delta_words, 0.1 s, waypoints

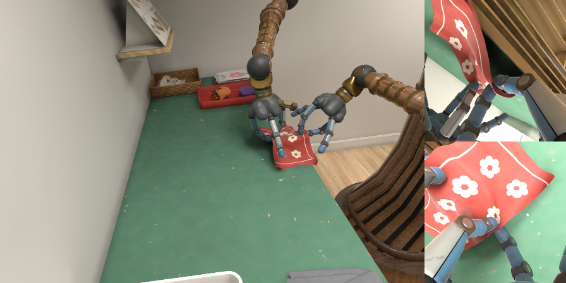R 167 578 931, 15 99 1, -98 15 -10, 0, tips 0 -9 178, 141 0 160, 1 10 177, -140 0 160. L 293 579 944, -71 70 -6, 69 72 7, 0, tips 0 10 179, 139 0 161, 0 -7 176, -140 0 160. Base. Camera 644, -5 52 85, 99 10 0

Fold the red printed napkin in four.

R right 1 up 6 near 1 tipright 1 open 1t500506497i500500500m499491494r501500500 L left 1 up 4 tipright 1 open 1t500495497i501500499m500509494r501500500 B500499500
